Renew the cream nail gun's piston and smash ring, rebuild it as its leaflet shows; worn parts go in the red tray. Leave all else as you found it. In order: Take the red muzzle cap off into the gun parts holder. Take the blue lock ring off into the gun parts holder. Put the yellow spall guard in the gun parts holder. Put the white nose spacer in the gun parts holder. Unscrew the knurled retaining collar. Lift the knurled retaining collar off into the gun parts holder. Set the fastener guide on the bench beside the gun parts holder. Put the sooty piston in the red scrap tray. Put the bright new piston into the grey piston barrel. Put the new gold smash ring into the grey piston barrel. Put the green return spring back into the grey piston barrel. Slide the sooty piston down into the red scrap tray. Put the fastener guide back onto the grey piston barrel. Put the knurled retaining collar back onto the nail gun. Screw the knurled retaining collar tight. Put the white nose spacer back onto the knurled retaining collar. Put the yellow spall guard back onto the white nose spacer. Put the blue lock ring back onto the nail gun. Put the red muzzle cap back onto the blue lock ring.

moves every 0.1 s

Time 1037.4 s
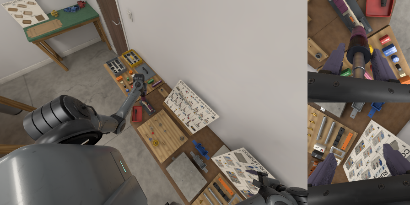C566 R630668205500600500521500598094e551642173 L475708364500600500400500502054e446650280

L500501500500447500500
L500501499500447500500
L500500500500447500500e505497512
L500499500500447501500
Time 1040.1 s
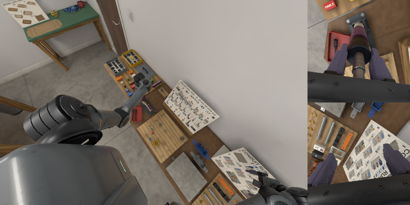C566 R630668205500600500521500598094e551642173 L475708364500600500600500508044e451647289

L500500500500546500500
L500500500500553500500
L500500500500553500500
L500500500500553500500
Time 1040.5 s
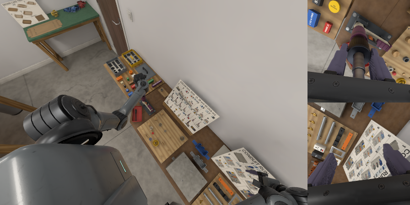C566 R630668205500600500521500598094e551642173 L475708364500600500578500437044e448649285

L500500500500553500500
L500500500500553500500
L500500500500553500500
L500500500500553500500
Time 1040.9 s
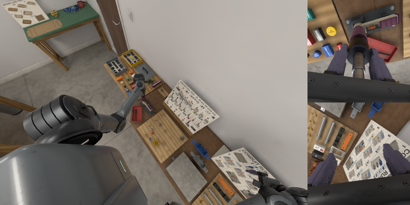C566 R630668205500600500521500598094e551642173 L475708364500600500507500400044e446649281

L500500500500553500500
L500500500500553500500
L500500500500553500500
L500500500500553500500
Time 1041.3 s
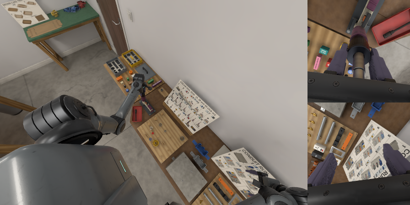C566 R630668205500600500521500598094e551642173 L475708364500600500432500427044e446650279

L500500500500553500500
L500500500500552500500
L500500500500552500500
L500500500500553500500
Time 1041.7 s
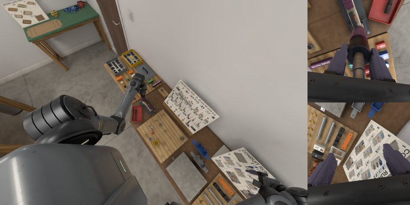C566 R630668205500600500521500598094e551642173 L475708364500600500400500499044e446650279

L500500500500553500500
L500500500500553500500
L500500500500553500500
L500500500500553500500e502498511
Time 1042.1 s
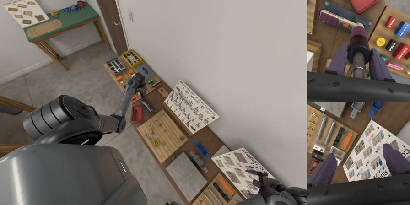C566 R630668205500600500521500598094e551642173 L475708364500600500424500565044e446649281

L500500500500553500500
L500500500500553500500
L500500500500553500500
L500500500500553500500
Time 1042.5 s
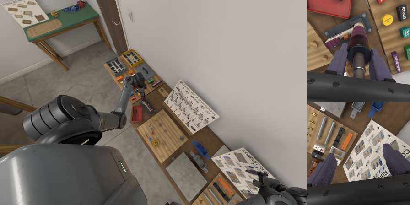C566 R630668205500600500521500598094e551642173 L475708364500600500506500600044e447648286

L500500500500553500500
L500500500500553500500e499498507
L500500500500553500500e500500500
L500500500500553500500e500501498
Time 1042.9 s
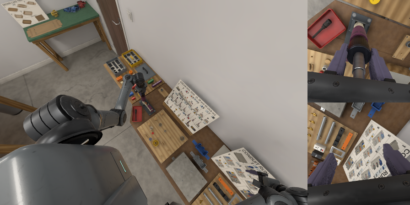C566 R630668205500600500521500598094e551642173 L475708364500600500570500571044e447647290

L500500500500553500500e500500500
L500500500500553500500e500500501
L500500500500553500500e500500500
L500500500500553500500e500500500
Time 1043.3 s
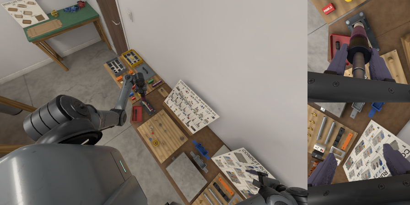C566 R630668205500600500521500598094e551642173 L475708364500600500599500487044e447647290

L500500500500549500510e500500501
L500500500500531500500
hold
hold
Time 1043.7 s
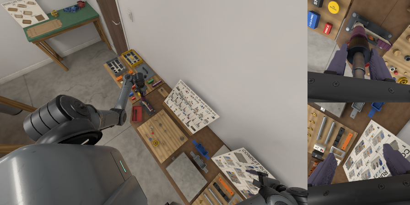C566 R631669210500600500519500598094e552643176 L474710367500600500583500444044e447649292

L500500500500500500500
hold
hold
hold
L500500500500477500500
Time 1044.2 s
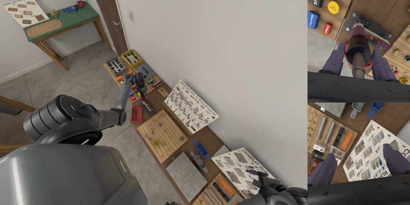C566 R630668205500600500521500598094e551642173 L475708364500600500582500443054e447647290

L500500500500454500500
L500501499500447500500
L500500500500447500500
L500499500500447500500
